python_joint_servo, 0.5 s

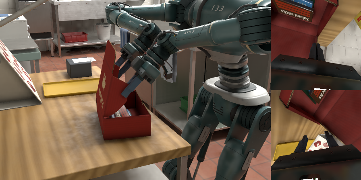R joints 88 39 -101 136 39 -98 153, 427 -142 143, 69 -14 -71, 63 61 49, 59. L joints 103 39 -111 122 46 -64 87, 502 98 154, 67 -14 -73, 20 98 -1, 2. Torso joints 427. Base. Camera 930 996 523, -43 -84 -34, -89 46 0
right.servo_j([1.544, 0.681, -1.757, 2.371, 0.674, -1.715, 2.667])
right.gripper.move(0.059)
left.servo_j([1.792, 0.679, -1.943, 2.131, 0.805, -1.118, 1.521])
left.gripper.move(0.002)
torso.move(0.427)
base.move(0.000, 0.000, 0.000)

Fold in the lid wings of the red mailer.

right.servo_j([1.495, 0.610, -1.910, 2.421, 0.465, -1.804, 2.745])
left.servo_j([1.586, 0.740, -2.049, 2.280, 0.091, -1.236, 1.811])
left.gripper.move(0.000)
torso.move(0.425)
